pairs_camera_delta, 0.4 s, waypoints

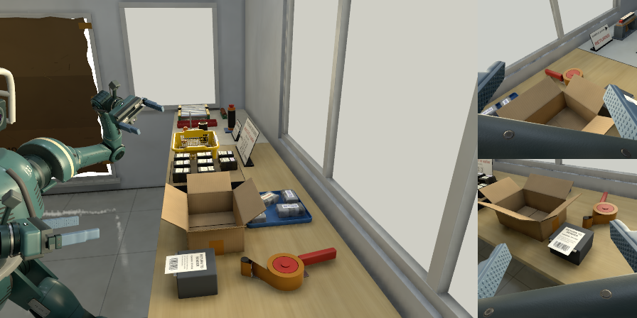R -344 150 718, 71 -2 71, 70 9 -70, 110. L -293 -129 1060, 87 34 -37, -50 67 -55, 110. Base. Camera 690, -1 -93 -36

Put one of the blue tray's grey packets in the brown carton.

R: position x=+0 y=+0 z=+0 | L: position x=+0 y=+0 z=+0 | base forward=+5 left=+70 turn_left=-5.2
